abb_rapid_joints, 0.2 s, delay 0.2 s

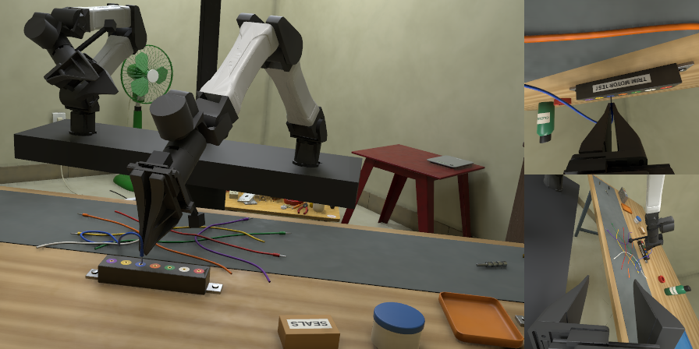R joints -8 -56 151 55 39 93, 207 -160 218, 43 72 -55, 87 -16 47, 75. L joints 17 47 86 -10 99 4, 652 140 49, 84 -10 -53, 14 99 3, 4. Camera 1364 443 396, -94 -18 -28, -21 97 9
T_ROB_R: MoveAbsJ [-8.3,-56.5,150.9,55.2,39.4,93.0], vmax, fine, tool0;
T_ROB_R: g_MoveTo 75.0;
T_ROB_L: MoveAbsJ [17.5,46.6,86.3,-10.2,99.2,3.5], vmax, fine, tool0;
T_ROB_L: g_MoveTo 4.4;

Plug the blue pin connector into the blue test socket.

T_ROB_L: MoveAbsJ [17.4,47.1,86.3,-11.3,98.8,3.3], vmax, fine, tool0;
T_ROB_L: g_MoveTo 0.0;
